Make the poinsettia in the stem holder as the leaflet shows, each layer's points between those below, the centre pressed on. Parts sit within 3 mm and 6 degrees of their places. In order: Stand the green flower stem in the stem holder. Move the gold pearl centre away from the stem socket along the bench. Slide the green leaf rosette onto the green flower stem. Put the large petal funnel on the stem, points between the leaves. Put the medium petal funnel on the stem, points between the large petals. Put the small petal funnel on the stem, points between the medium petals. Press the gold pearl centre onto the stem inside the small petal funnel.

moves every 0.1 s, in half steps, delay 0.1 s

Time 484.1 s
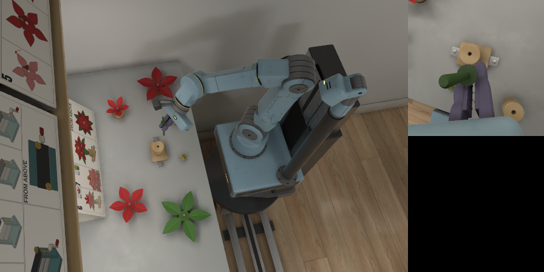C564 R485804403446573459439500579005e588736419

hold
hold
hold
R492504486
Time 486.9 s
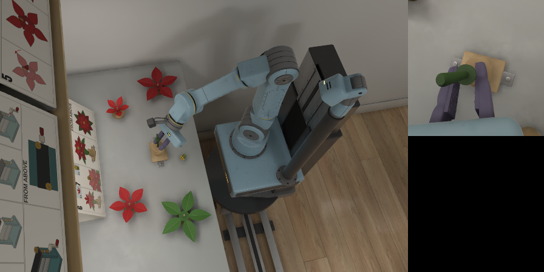C564 R481817395446573458439500579020e575735425

R509486511
R518472522500498500500
R527466524502492499500
R535474518505486496520e542504476
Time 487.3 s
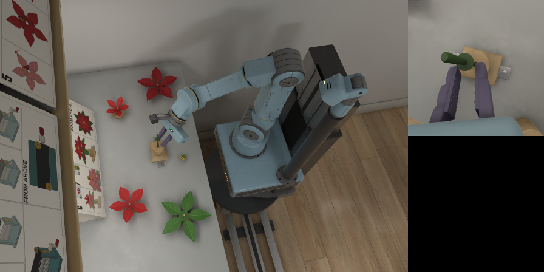C564 R484813399447573457437500578020e582735422

R546494496506478495500e532504479
R553518473508470494500
R551534461509466492500
R544542465509468492500
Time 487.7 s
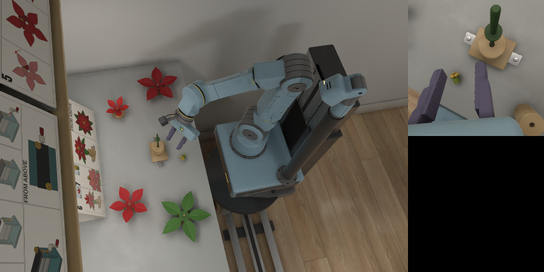C564 R495815395459578452422498563040e586735420

R531546475507472492500
R520544486505478493500
R508526494505486496500
R503508497
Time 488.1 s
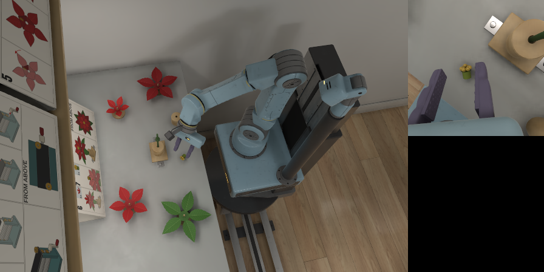C564 R500823391471582450413499549040e580735423

hold
R500500500
R500504500500502500490
R502518496500510500500
R505532493500516500500
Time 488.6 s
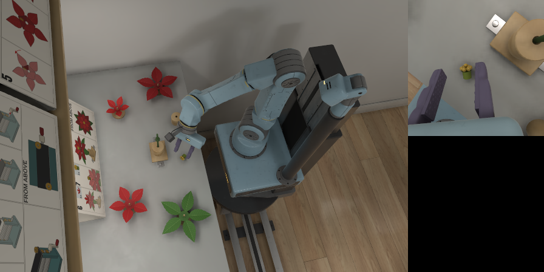C564 R500824391471582451414499550038e580735423

R506534495500514500500
R505530496
R502528499
R500524500
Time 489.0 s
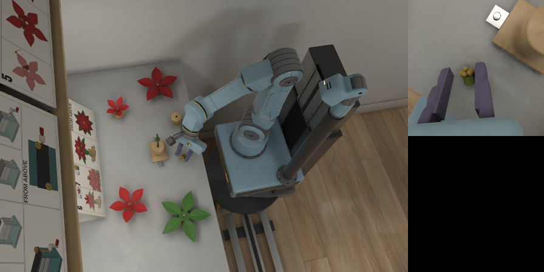C564 R501831390467582453418499557030e576735424

R504514499
R507504497
R505500496
hold
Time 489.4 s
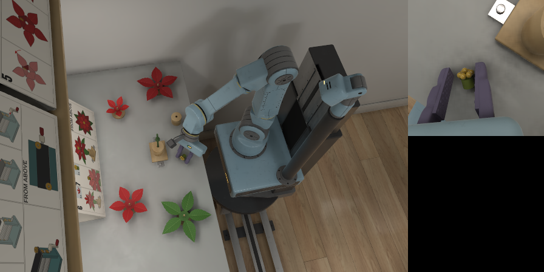C564 R502834389467582453418499557030e575735425

hold
R500500500500500500470
R502500499
hold
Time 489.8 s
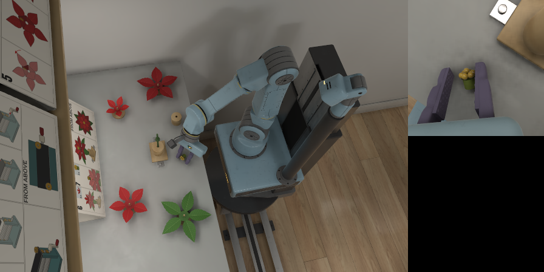C564 R502834389467582453418499557023e575735425

hold
hold
hold
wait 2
R499484496
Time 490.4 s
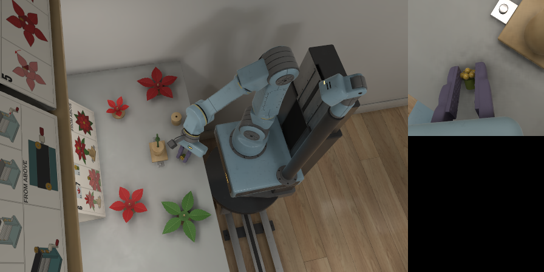C564 R502834389467582453418499557019e575735425

R496468485500498500500
R489474460500494500500
R481488438500490500500
R479498429500490500500
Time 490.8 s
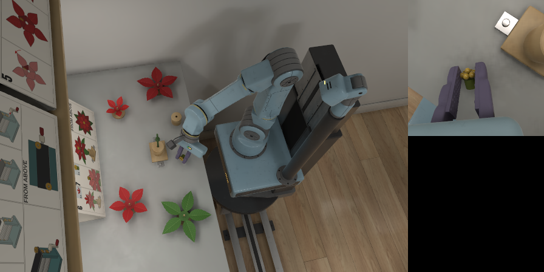C564 R500829383468582452416499554019e574735424

R480504431500492500500
R484510446498494501500
R490512465498494501500
R496516483
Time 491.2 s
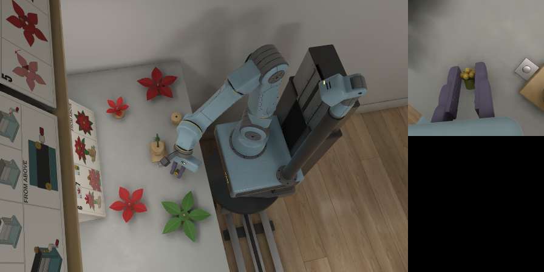C564 R496831370471582450413499549019e563736426

R498520494
R500514500
R498506501500500500511
hold
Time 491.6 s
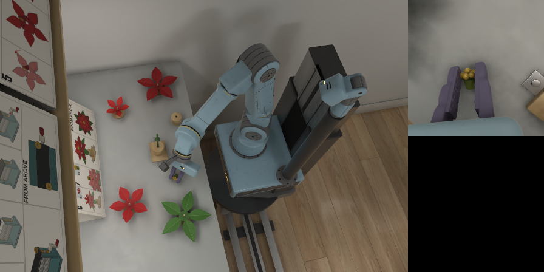C564 R496834369471582450413499548019e559736427

hold
hold
hold
hold
R496480501
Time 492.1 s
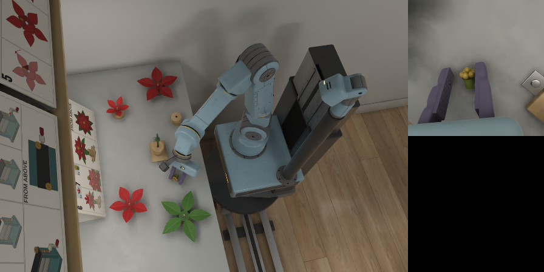C564 R496834369471582450412499548030e559736427

R496458498499498498500
R511446473494488502500
R526446443490478503518
R535448423487474506500
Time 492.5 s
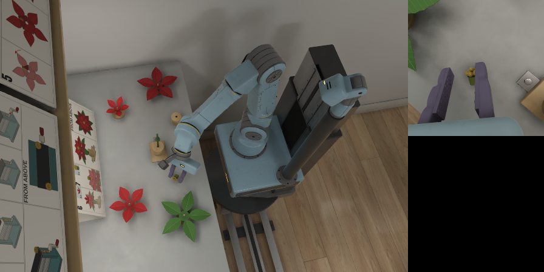C564 R497825365474580446410500543030e567735425

R535450416487472506500
R527466429488478504500
R520482448491484502500
R511494473496490501500
